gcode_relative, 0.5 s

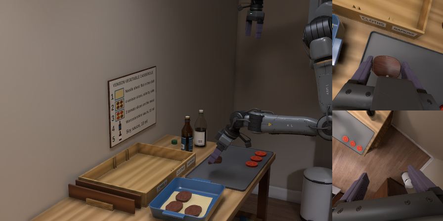R 446 -300 565, 6 3 -100, 71 -70 3, 94. L 422 282 95, 50 5 -87, 11 -99 1, 70. Base. Camera -176 1927 790, 43 -86 -27, -89 -45 0

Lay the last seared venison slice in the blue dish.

T2 G91 G1 X-20.1 Y117.3 Z1.3 A0.3 B0.2 C-1.4 S68.7
